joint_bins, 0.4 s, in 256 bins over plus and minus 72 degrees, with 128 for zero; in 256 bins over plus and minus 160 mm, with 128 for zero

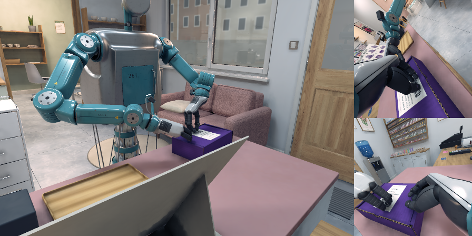R joints 38 46 -54 105 53 -24 64, 504 -82 888, 0 82 -57, 100 1 1, 11, tips 16 34 124, 21 60 126, 4 59 125. L joints 51 21 -52 98 61 -72 -37, 474 12 883, 18 0 -98, -2 100 0, 13, tips 13 -32 125, 22 -60 125, 4 -62 125. Torso joints 306. Base. Camera 1009 -732 1223, -62 72 -31, 76 65 2

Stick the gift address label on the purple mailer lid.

129 129 130 131 127 125 130 71 127 121 128 128 134 128 128 137 127 130 128 129 131 129 125 131 76 129 135 127 128 118 128 128 121 128 128 128 128 128
